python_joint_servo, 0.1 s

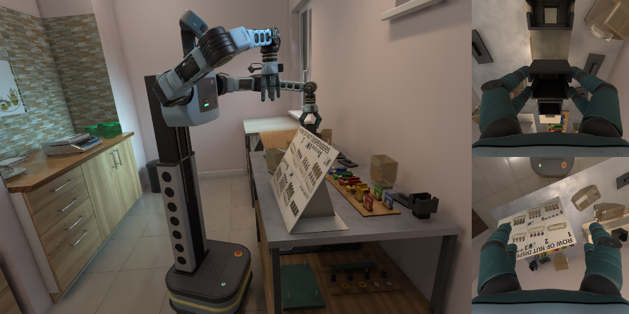R joints 116 20 -90 95 115 -97 -14, 411 -18 410, 0 0 -100, 0 100 0, 112, tips 19 -66 131, 19 66 131, -19 66 131, -19 -66 131. L joints 86 59 -95 66 -88 81 26, 537 449 186, 0 -1 -100, 94 33 -1, 54, tips 19 34 130, 19 -36 131, -19 -35 131, -19 35 131. Torso joints 758. Base. Camera 627 -1050 494, -34 89 -30, 94 33 -9
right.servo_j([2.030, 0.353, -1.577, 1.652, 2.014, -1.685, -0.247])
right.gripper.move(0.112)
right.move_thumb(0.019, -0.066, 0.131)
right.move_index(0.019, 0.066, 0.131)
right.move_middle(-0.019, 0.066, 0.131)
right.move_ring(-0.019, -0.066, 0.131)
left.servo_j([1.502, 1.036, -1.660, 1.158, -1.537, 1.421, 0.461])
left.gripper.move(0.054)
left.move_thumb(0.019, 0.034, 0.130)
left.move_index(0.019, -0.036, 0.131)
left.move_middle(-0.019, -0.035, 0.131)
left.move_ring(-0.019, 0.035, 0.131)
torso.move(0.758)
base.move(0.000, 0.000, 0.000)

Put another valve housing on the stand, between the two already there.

left.servo_j([1.496, 1.033, -1.661, 1.152, -1.537, 1.414, 0.459])
left.gripper.move(0.038)
left.move_thumb(0.019, 0.014, 0.126)
left.move_index(0.019, -0.003, 0.122)
left.move_middle(-0.019, -0.004, 0.122)
left.move_ring(-0.019, 0.004, 0.122)
